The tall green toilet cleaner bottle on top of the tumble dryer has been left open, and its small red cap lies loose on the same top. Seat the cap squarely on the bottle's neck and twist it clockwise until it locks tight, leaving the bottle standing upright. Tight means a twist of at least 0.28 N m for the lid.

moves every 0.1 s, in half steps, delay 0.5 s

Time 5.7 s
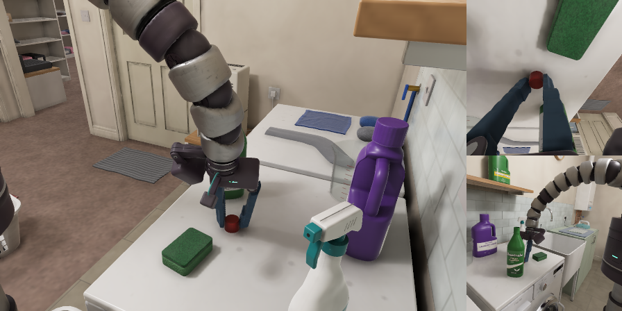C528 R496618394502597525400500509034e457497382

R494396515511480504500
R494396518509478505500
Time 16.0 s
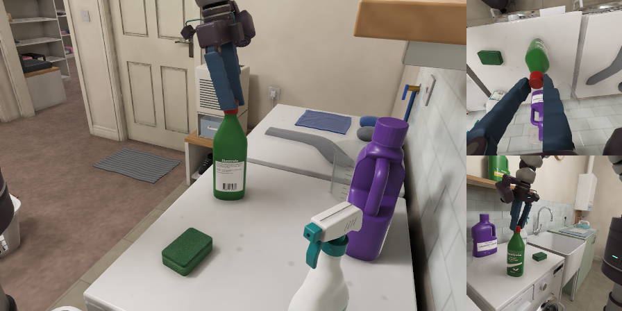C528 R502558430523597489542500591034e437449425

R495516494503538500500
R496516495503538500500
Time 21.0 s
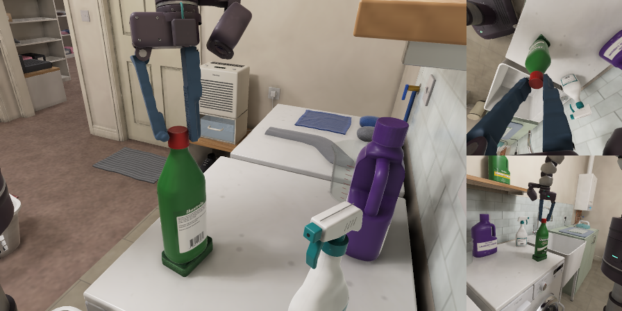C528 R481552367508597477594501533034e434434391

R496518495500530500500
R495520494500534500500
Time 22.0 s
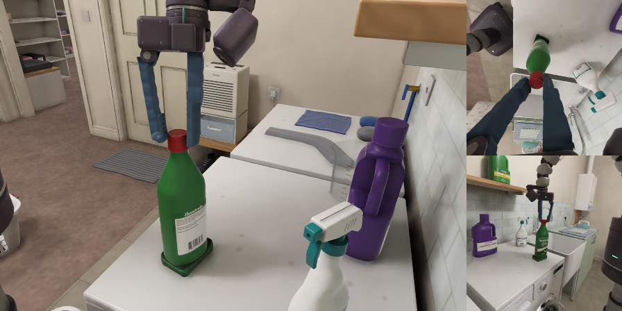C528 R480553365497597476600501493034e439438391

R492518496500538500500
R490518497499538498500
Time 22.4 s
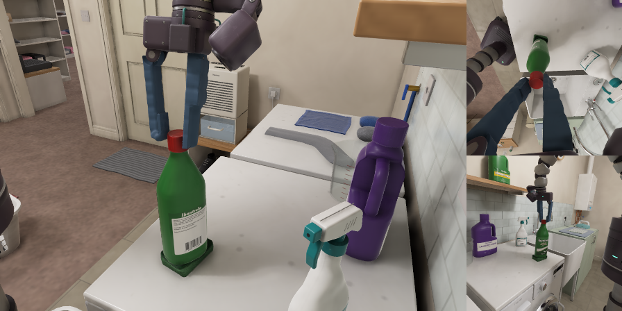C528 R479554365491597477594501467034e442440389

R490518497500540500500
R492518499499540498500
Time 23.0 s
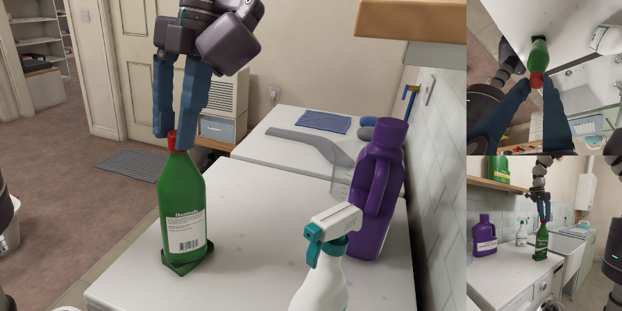C528 R478554364483597483574501433034e445442384

R491516502497526500500
R494516502498518501500
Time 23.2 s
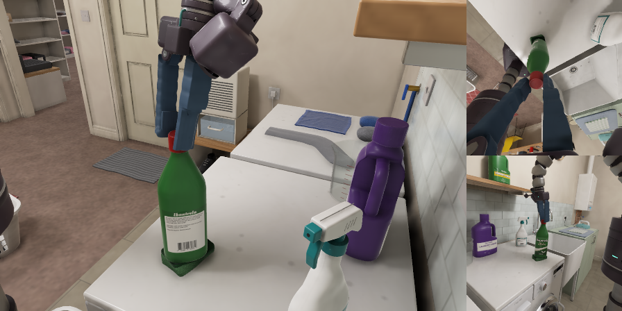C528 R477554364481597485565501424034e446443382

R496518501498514501500
hold
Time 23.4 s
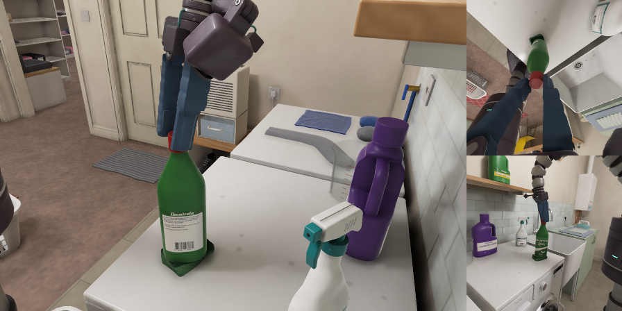C528 R477554363479597488554501416034e447443380

hold
R498514501497488500500
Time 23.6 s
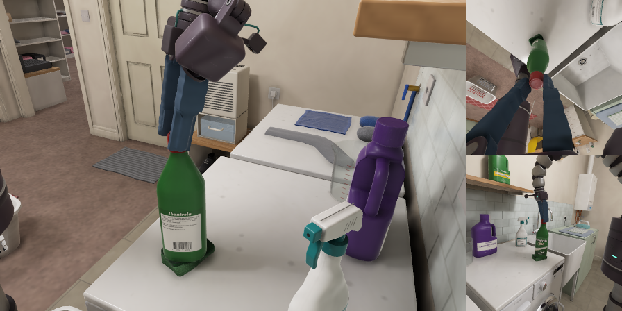C528 R476554363478597490547501412034e447443379

R501510502497472500500
R501508502497464500500
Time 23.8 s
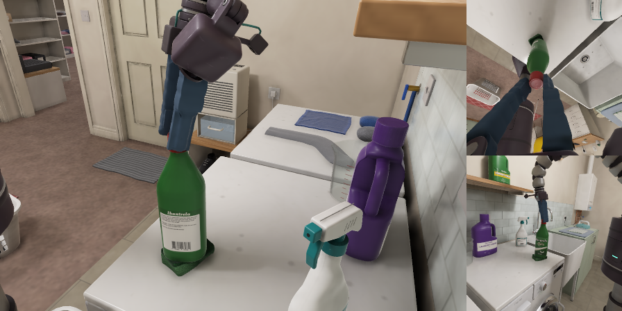C528 R476554363477597491543501410034e447443378

R503506500499462498500
R503502500499464498500
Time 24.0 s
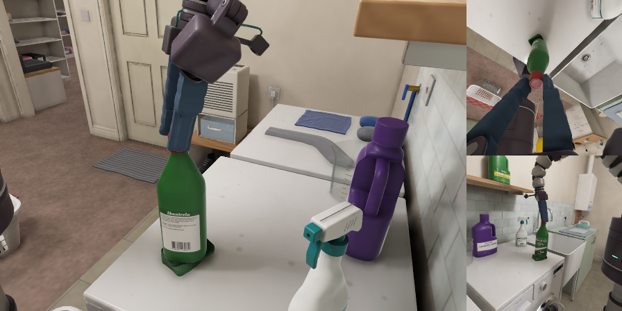C528 R476554363477597491542501409034e447443378

R501500502498464501500
R502498503498462501500
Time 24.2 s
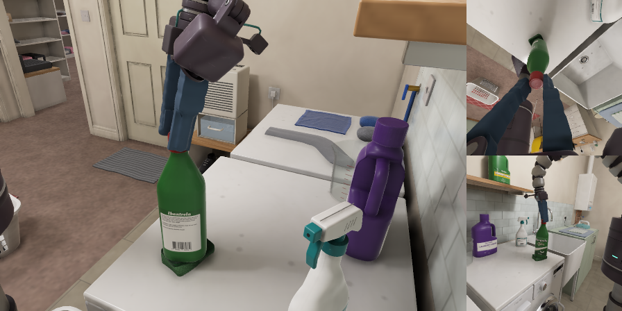C528 R476553363478597488552501415034e447443380

R501496504499462498500
R500494503499462498500
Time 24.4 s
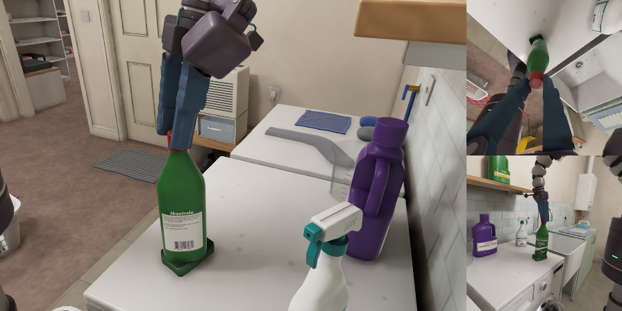C528 R477553363481597485564501423034e446442382

R502488503498466501500
R501478507498482501500
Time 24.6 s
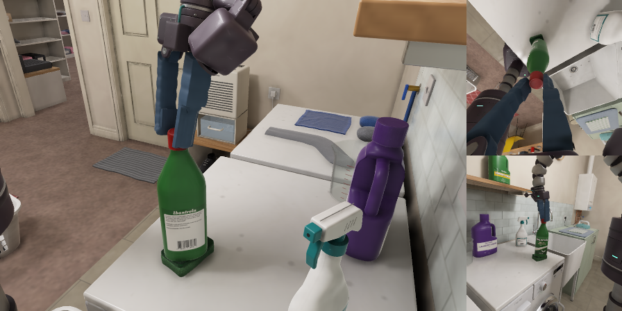C528 R478552363483597483574501432034e445441384

R501468514500500500500
R507468538502510499500
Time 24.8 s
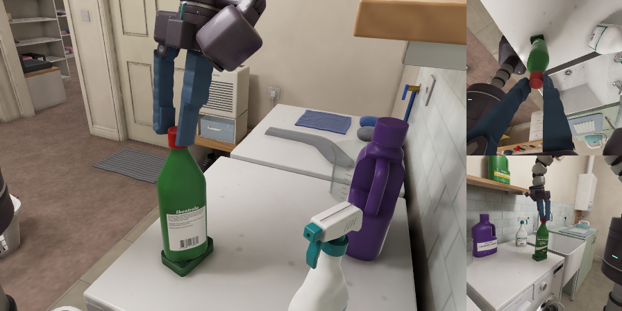C528 R478552364486597480583501444034e443440386

R520474563501516502500
R529484584500520500500
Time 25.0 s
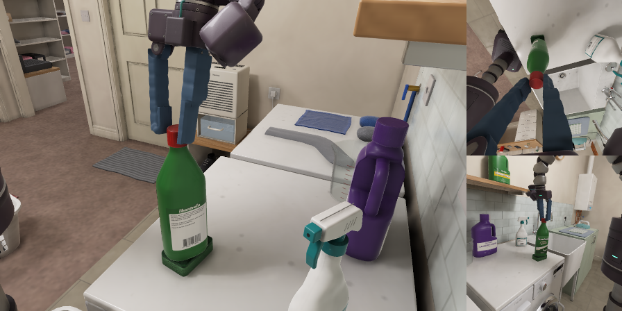C528 R479551364488597478590501456034e442438388

R528496590502520499500
R525504593502520499500
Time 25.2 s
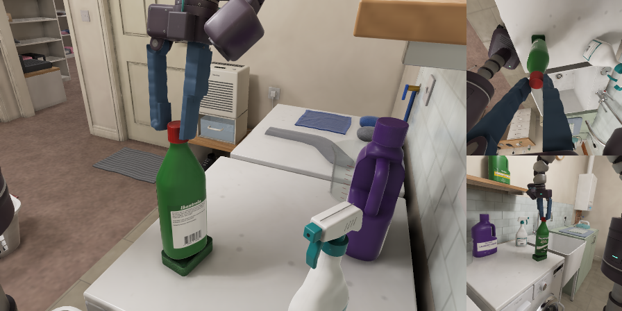C528 R479547365489597477590500456034e441437389

R529506594502520499500
R527516591503520498500
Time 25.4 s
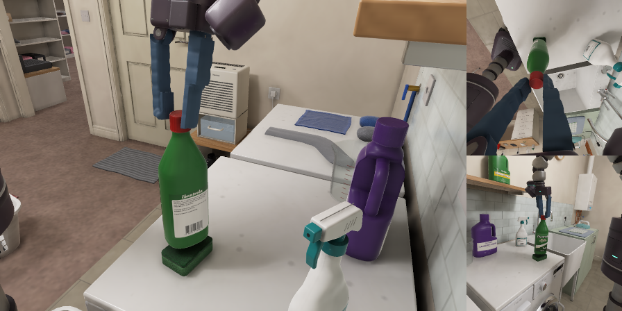C528 R481544372487597478587501451034e442437392

R528520590504520499500
R529520592504520499500
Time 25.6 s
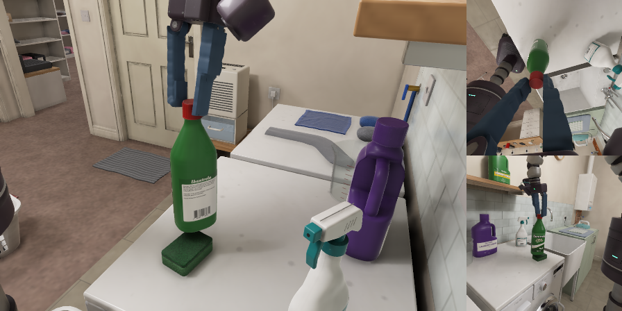C528 R485544382485597479583500444034e445439397

R528520590502520499500e535556544
R523524581502514499500e531552552
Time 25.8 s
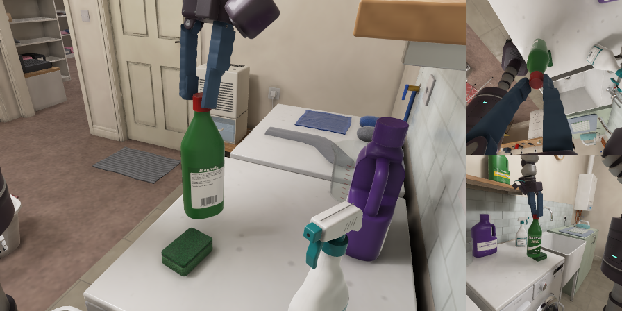C528 R488545392484596479579500438034e449444402

R517528563502508499500e520544551
R512530541e514536540
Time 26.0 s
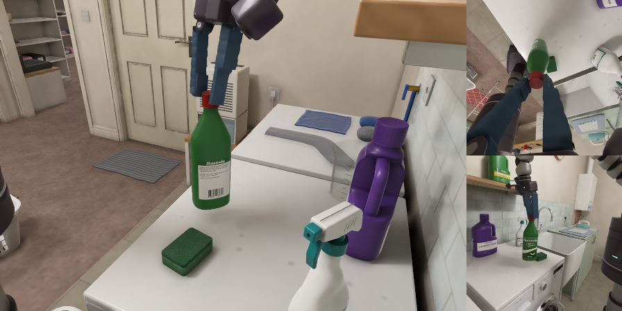C528 R491547402482597481574500432034e452449405

R504532525e505528529
R500524510
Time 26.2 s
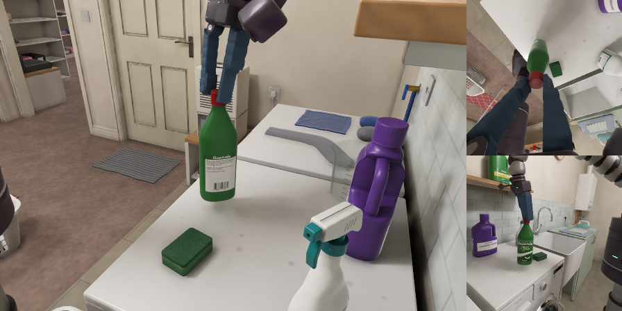C528 R495549412481597483568501427034e457456410

R500512503
R500502500
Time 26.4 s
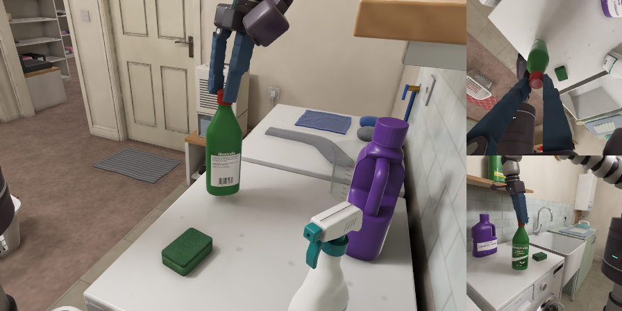C528 R497552419480597485565501424034e459461415

hold
hold
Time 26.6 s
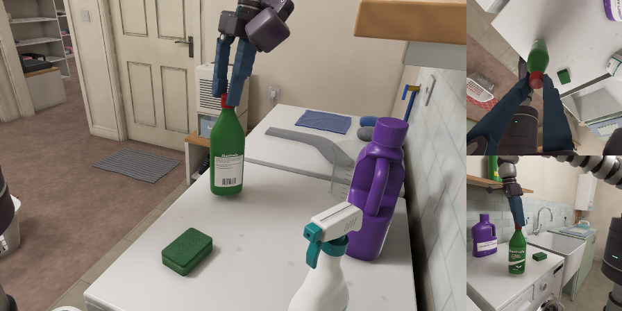C528 R498556422480597484565501424034e460465418

hold
hold
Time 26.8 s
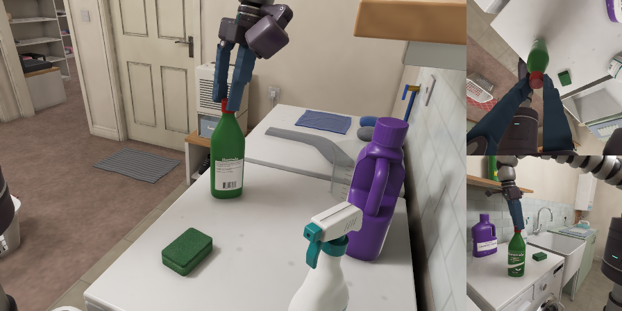C528 R498558422481597484565500424034e460466419

R497500500
R497504500
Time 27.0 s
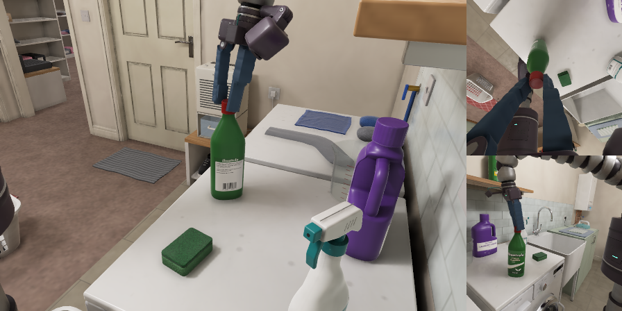C528 R498558422481597484565500424034e460466419

R499506498
R499496498
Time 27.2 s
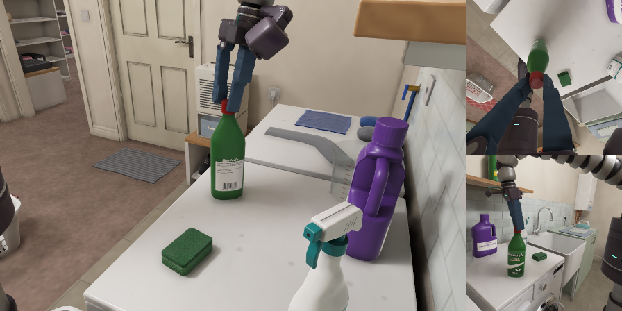C528 R498558422481597484565500424034e460466419

hold
hold
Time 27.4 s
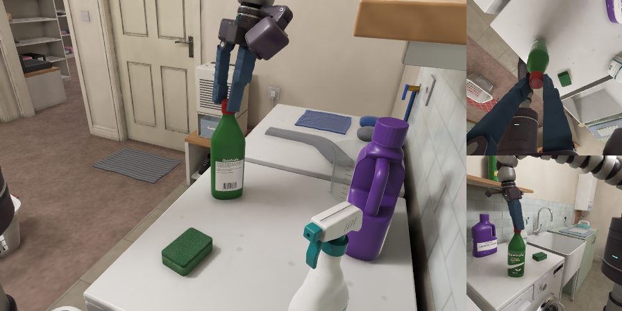C528 R498558422481597484565500424034e460466419

hold
hold
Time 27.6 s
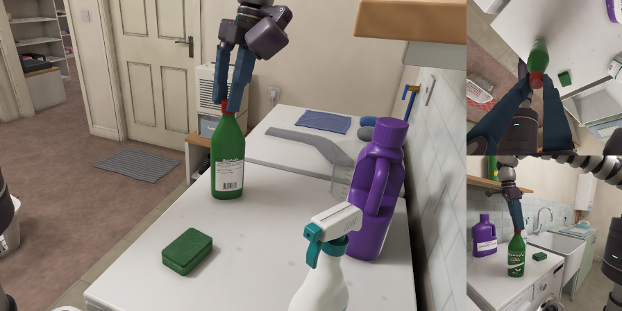C528 R498559422481597484565501424034e460466419

R498498501
R498502501500500500523
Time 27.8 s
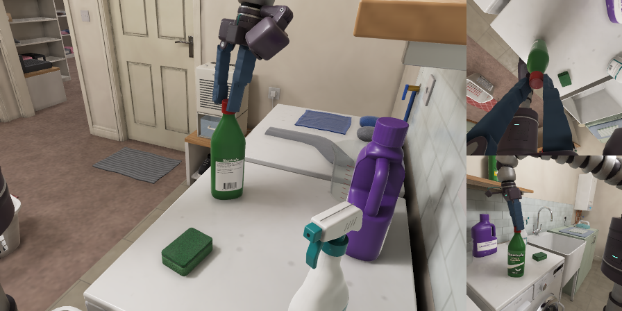C528 R498558422481597484565501424034e460466419

hold
R499500498
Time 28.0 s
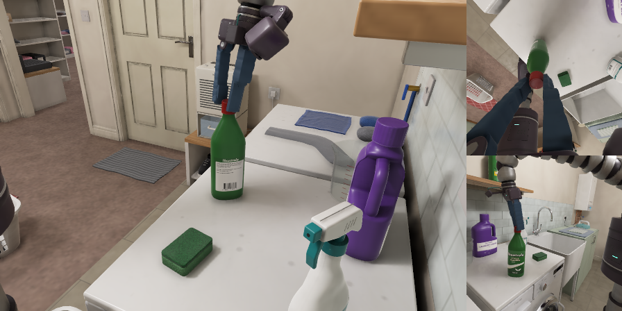C528 R498558422481597484565500424034e460466419

hold
hold
R497502500
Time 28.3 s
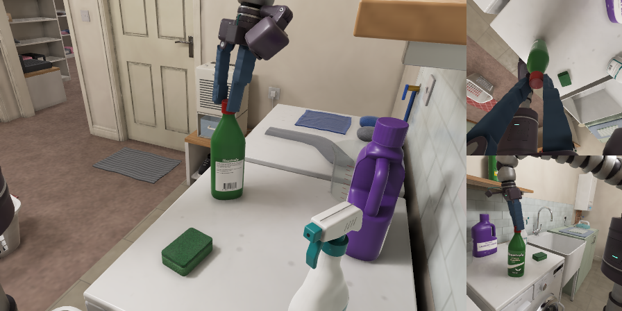C528 R498558422481597484565501424034e460466419

R499502498500500500510
R500500497
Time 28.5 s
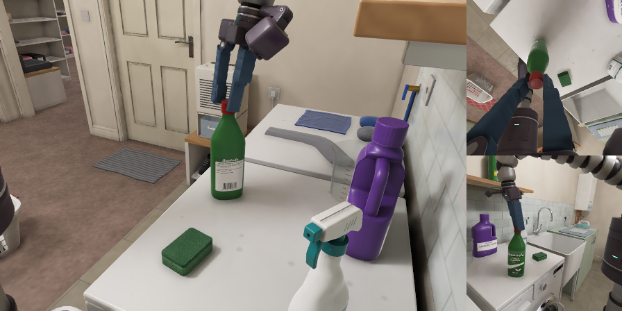C528 R498558422481597484565500424056e460466419

R500490497500500500515
R500478500
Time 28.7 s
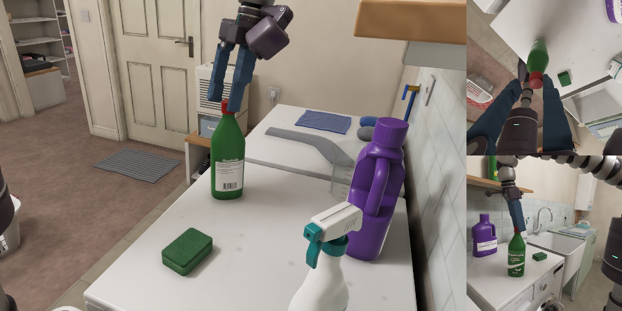C528 R498558422481597484565501424057e460466419

R497460500500500500510
R493440501
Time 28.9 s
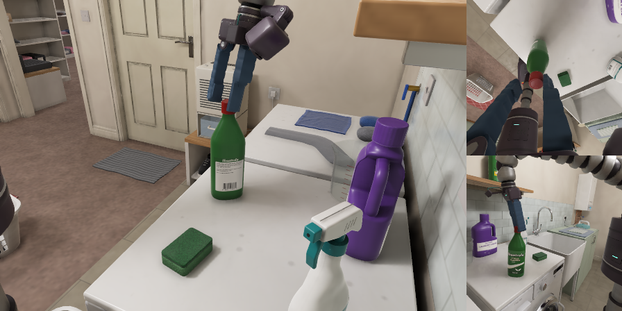C528 R498559422481597484565501424057e460466419

R484424500500500500510
R470420498
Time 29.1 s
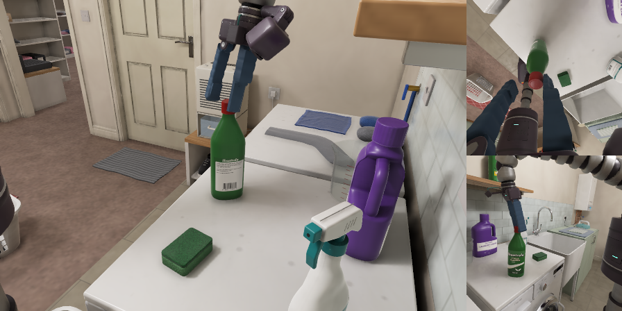C528 R499558422481597484565501424070e460466419

R461426495500500503510
R462434494
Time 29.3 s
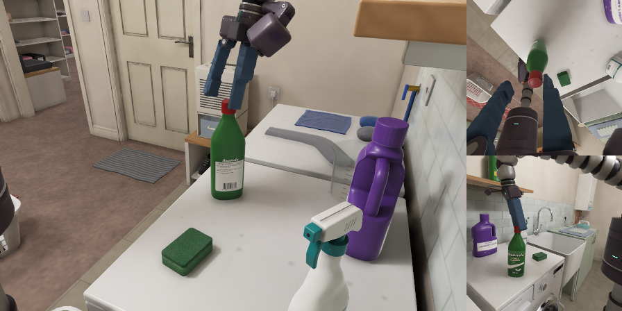C528 R499555422481597484565501424080e460464419

R468452495498500501510
R476468496
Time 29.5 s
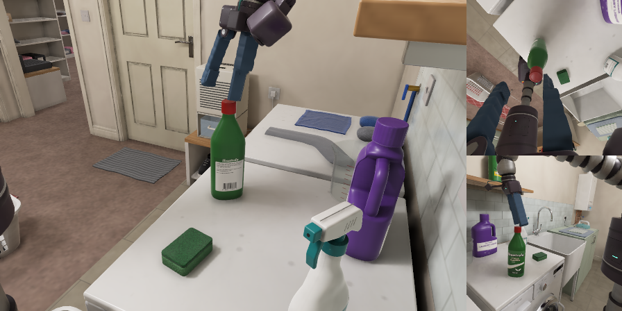C528 R498547422481597485565500424090e458458418

R488484497
hold
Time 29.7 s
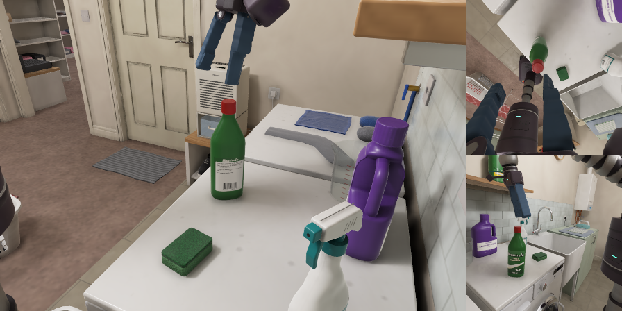C528 R495539421482597485566500424100e454450418

R497500500
hold
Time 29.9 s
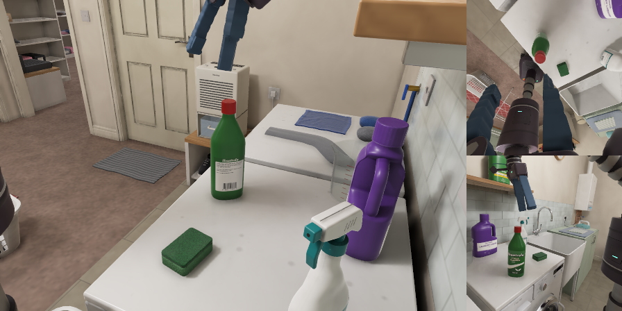C528 R491532421482597485566501425109e450443417

hold
hold
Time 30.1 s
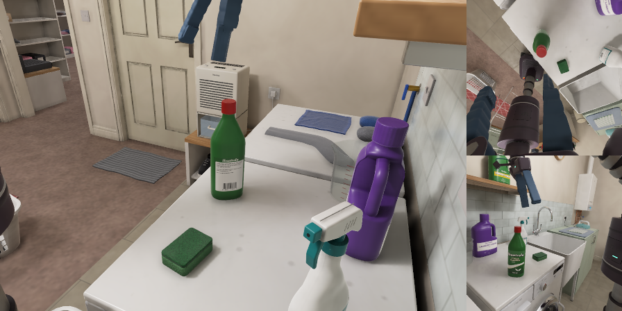C528 R489529421482597484566500425116e449441417

hold
hold
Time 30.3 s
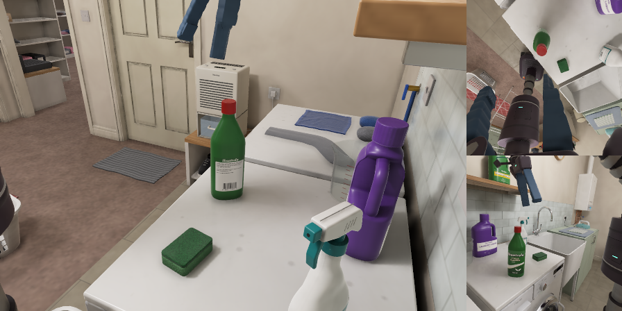C528 R489528421481597484566500425116e449442417

hold
hold
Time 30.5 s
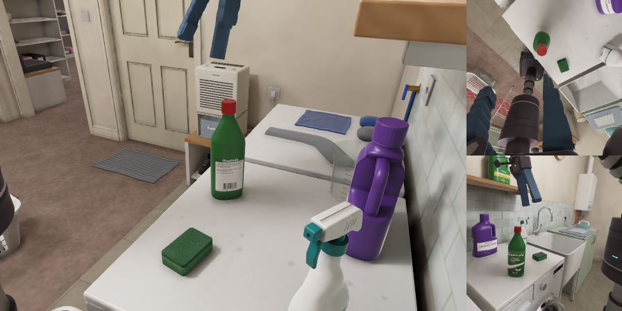C528 R489528421481597484566500425116e450442417

hold
hold
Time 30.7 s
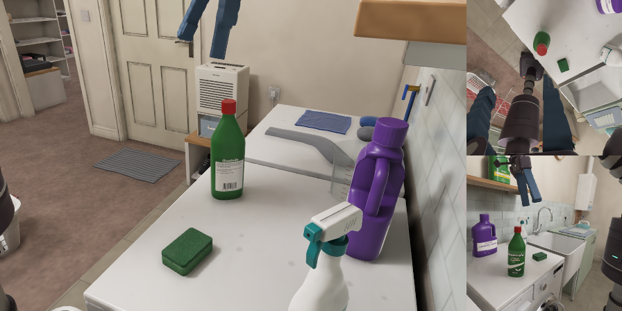C528 R489528421481597484566500425116e450442417

hold
hold
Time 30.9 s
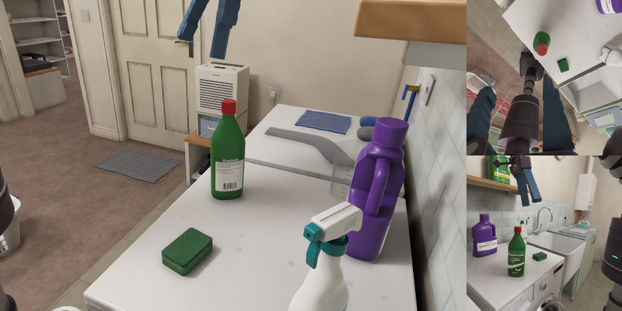C528 R489528421481597484566500424116e450442417

hold
hold
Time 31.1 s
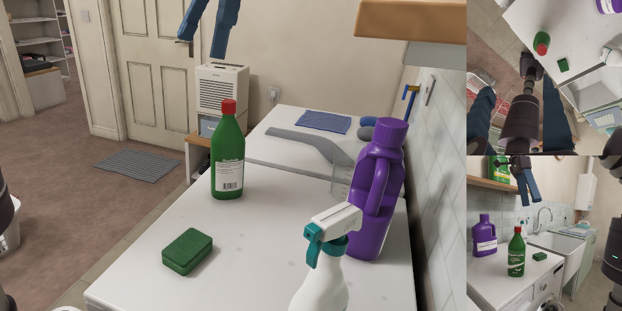C528 R489528421481597484566500424116e450442417

done
